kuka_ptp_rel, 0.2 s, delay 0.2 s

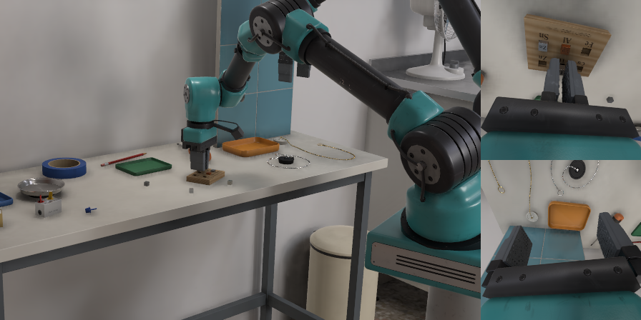R joints -1 31 96 -24 56 15, 636 -337 242, 0 0 -100, 0 100 0, 94. L joints -21 68 73 -25 49 47, 730 -18 34, 0 0 -100, -14 99 0, 9. Camera -407 1624 622, 50 -82 -27, -85 -53 4

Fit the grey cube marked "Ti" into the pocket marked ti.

L: PTP_REL {A1 0.05, A2 0.15, A3 0.00, A4 -0.07, A5 -0.15, A6 0.04}
L: GRIP(0.0)
